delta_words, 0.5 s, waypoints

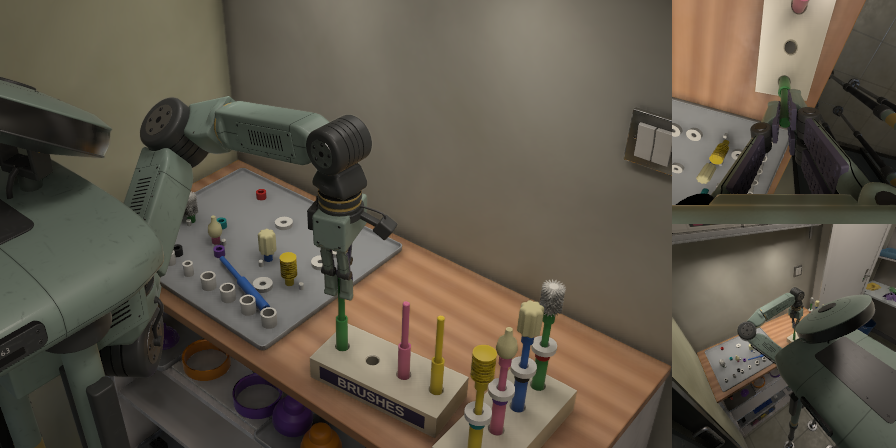R -7 819 1024, 0 100 0, -41 0 -91, 7. Base. Camera 993, -1 57 82, 100 2 0

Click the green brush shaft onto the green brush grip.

R right 0 open 31 B500500500
